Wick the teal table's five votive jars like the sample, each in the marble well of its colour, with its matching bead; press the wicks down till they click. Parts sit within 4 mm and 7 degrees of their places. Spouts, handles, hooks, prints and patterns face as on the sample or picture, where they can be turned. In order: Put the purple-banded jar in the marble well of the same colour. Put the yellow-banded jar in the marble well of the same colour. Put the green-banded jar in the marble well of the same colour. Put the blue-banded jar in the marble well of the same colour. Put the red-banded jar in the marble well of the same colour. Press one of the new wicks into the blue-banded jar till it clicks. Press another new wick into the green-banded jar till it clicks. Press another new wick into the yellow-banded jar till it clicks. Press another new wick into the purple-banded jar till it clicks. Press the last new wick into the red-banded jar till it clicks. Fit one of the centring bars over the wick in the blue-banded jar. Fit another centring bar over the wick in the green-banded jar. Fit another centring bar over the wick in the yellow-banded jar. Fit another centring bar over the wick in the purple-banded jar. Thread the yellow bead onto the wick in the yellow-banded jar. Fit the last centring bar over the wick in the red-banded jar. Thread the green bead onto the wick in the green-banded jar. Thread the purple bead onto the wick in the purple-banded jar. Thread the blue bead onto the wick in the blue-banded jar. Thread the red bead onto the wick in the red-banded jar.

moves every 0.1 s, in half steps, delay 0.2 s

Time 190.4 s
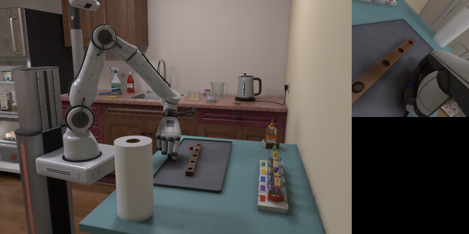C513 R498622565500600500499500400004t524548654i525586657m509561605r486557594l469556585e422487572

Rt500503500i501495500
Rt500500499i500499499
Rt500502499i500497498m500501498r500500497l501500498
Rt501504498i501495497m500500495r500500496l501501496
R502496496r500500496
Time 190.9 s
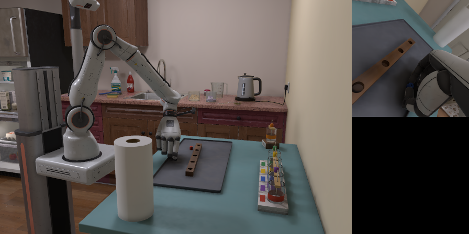C513 R498622565500600500499500400002t524549654i526583657m509561605r486557594l469556585e422487571

R512482490500496500500t501506498i501494498m500500495r500500496l501501496
R528468477500492500500m500500496r500500496l501501497
R555462457500486500500m500500496r500500496l501501497
R579462439500478500500m500500496r500501496l500501497
R593464430500472500500m500500496r500501496l500500497
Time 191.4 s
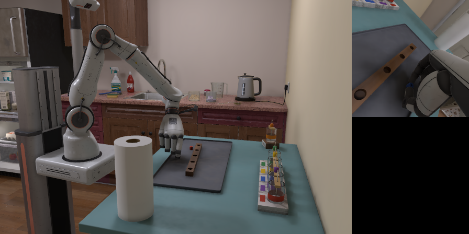C513 R502618562499600500503500400000t525550654i526581657m509562597r486557587l470557578e421486570

R594464429499470498500m500500496r499501496l500501497
R596464427499468496500m500501496r499501496l500501497
R596464427499466496500
R596464427497464497500m500502498r500502498l500501498
R596464427497464497500
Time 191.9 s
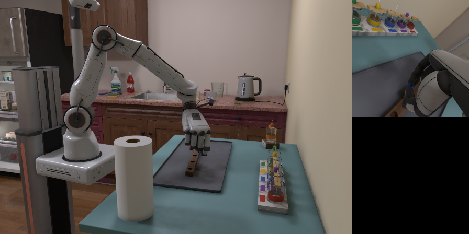C513 R528608543499600501530501405001t525550654i526581657m509562590r486559581l469559573e426488565

R597464426499464496500
R596464427499464496500
R597462426499464496500
R597462426500466494500
R599462425500466494500
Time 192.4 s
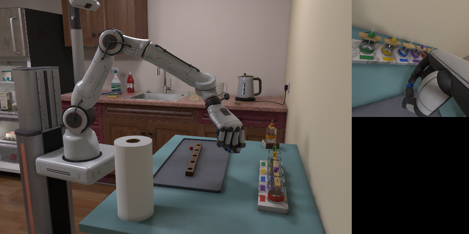C513 R554599524498600500561501420001t525550654i526581657m509564589r486560580l469560572e436492557

R596464427499468496500
R593464430499472496500
R588468434500476494500
R567484449500484494500
R543496467499490496500
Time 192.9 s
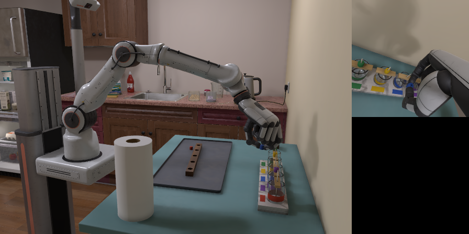C513 R581589504498600499581501441001t525550654i526581657m509564589r486560580l469560572e451504547

R521500485
hold
hold
R498498501500500497500
hold
